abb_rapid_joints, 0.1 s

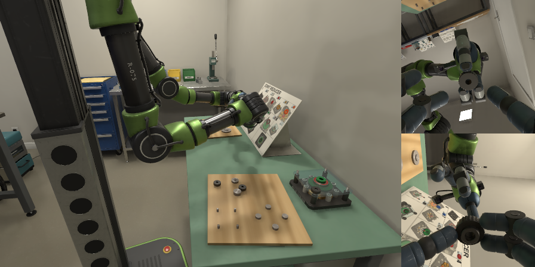R joints -6 -1 103 42 -73 -70, 544 23 241, 35 94 1, -16 5 99, 21, tips 0 -19 130, 12 19 131, -12 19 130. L joints 9 22 56 107 -86 146, 561 65 236, -34 -94 0, 84 -31 44, 55, tips 0 29 146, 12 -57 147, -12 -28 147. Torso joints 768. Base. Camera 74 -748 515, 30 86 -41, 94 -34 -3
T_ROB_R: MoveAbsJ [-5.8,-1.0,103.3,42.2,-72.7,-70.3], vmax, fine, tool0;
T_ROB_R: g_MoveTo 20.6;
T_ROB_R: Set_thumb [0.0,-18.8,129.6];
T_ROB_R: Set_index [11.5,19.3,130.6];
T_ROB_R: Set_middle [-11.5,18.6,130.3];
T_ROB_L: MoveAbsJ [8.7,21.8,56.3,107.5,-85.7,145.5], vmax, fine, tool0;
T_ROB_L: g_MoveTo 54.8;
T_ROB_L: Set_thumb [0.0,29.1,145.6];
T_ROB_L: Set_index [11.5,-57.4,146.9];
T_ROB_L: Set_middle [-11.5,-28.1,146.8];
Set_torso [767.5];
Set_base [0.0,0.0,0.0];

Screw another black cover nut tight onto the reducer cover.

T_ROB_R: g_MoveTo 5.9;
T_ROB_R: Set_thumb [0.0,-15.4,128.2];
T_ROB_R: Set_index [11.5,15.9,129.7];
T_ROB_R: Set_middle [-11.5,15.5,129.6];
T_ROB_L: MoveAbsJ [7.3,20.4,58.5,107.7,-84.1,146.0], vmax, fine, tool0;
T_ROB_L: g_MoveTo 54.5;
T_ROB_L: Set_thumb [0.0,28.9,145.6];
T_ROB_L: Set_index [11.5,-57.4,147.0];
T_ROB_L: Set_middle [-11.5,-28.5,146.7];
Set_base [0.0,-0.1,0.0];
